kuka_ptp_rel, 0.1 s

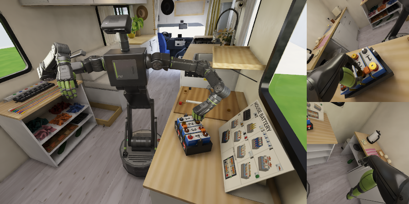R joints 86 63 -46 129 -92 95 -139, 380 -210 382, 0 -1 -100, 92 39 0, 96, tips 15 -12 123, 21 106 124, 4 106 125, -13 107 122, -28 104 102. L joints -19 80 15 88 117 -81 -87, 341 473 137, 1 0 -100, -22 97 0, 9, tips 13 -29 124, 19 -62 126, 6 -45 70, -10 -41 62, -22 -40 56. Torso joints 457. Base. Camera 1005 282 726, -82 -10 -56, -7 100 -7

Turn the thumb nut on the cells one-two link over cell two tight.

L: GRIP(0.0)
L: SET_thumb({thumb_x -0.8, thumb_y -1.2, thumb_z 0.5})
L: SET_index({index_x 1.1, index_y 1.2, index_z 0.4})
